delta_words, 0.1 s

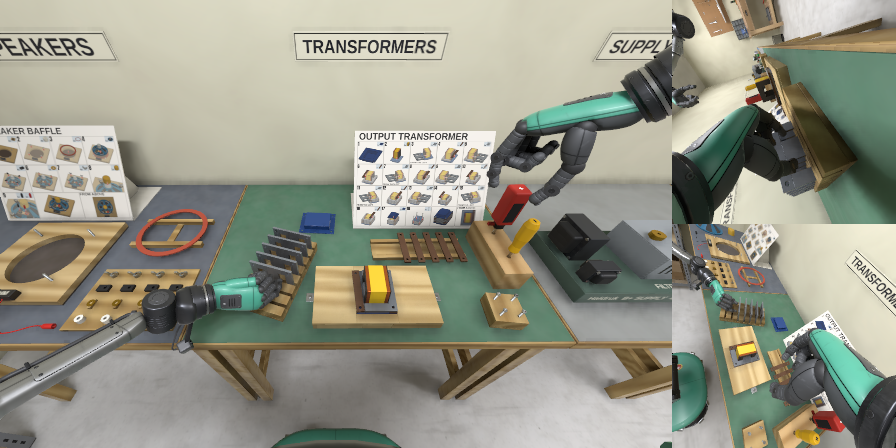R 261 214 297, -12 98 -13, -71 0 70, 25, tips 15 19 124, 15 75 125, 6 43 74, -10 40 66, -21 39 60. L -168 526 345, 27 42 86, -95 0 30, 25, tips 15 -19 124, 15 -75 125, 7 -43 74, -10 -40 66, -22 -39 59. Base. Head 0 42. Camera 584, 0 70 72, 100 0 0

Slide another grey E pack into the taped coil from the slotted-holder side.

R right 0 close 1t500500500i500500500m500500500r500500499l500500500 L right 4 down 4 away 10 tipaway 0 open 1t500500500m500500500r500500500l500500500 B500500500
